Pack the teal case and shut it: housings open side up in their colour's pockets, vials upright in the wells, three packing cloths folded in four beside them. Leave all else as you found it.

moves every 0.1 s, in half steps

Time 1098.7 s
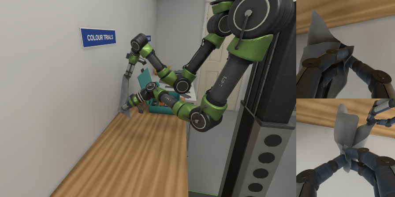C523 R467564494465593505505507400000t500495641i512508644m488507644e550573473 L462611470442563552434501425000t500506646i512496647m488497648e558581385

R519500488504478492500 L510480446496516493500
R519500488504478492500 L513480448496516495500
R521502487504480492500 L511480448496516495500
R521502487504480492500m500490496 L513480448496516493500
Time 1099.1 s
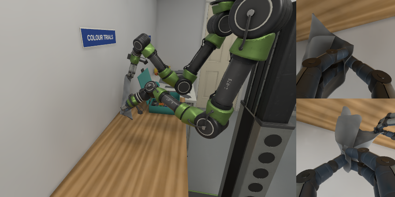C523 R470564492469595503518509402000t500495641i512508644m488507644e552574472 L464608461450566556427502432000t500506646i512496647m488497648e562583378

R523502486504480492500 L511478450494516494500
R521502487504480492500i500489496 L512478452494516494500
R521504487504478492500 L512478452492514496500
R521504487504478492500t500512494 L513478454492514496500
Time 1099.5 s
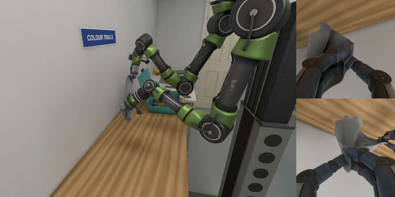C523 R474565490473596501530510405000t500495641i512508645m488507644e554575472 L466604453457570557421502439000t500506646i512496647m488497648e564584373

R523508486504478492500i500489495 L515478455491514497500
R523508486504480492500m500489495 L516478457490516495500
R523510486504480492500t500513494 L516476457491516497500
R523512486504480492500 L516476457491516497500
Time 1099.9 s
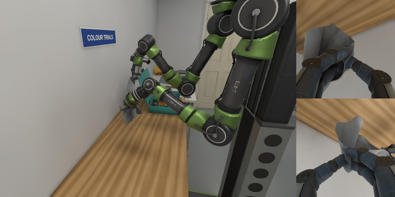C523 R477566488477597501542510410000t500495642i512508645m488507644e557576472 L468600446464574557416501446000t500506646i512496647m488497648e566585370

R523512486505478494500 L516476459491514497500
R523512486505478494500 L517476461491514497500
R523514486504478492500 L517476461490514495500
R523514486504480492500 L517476461491516497500
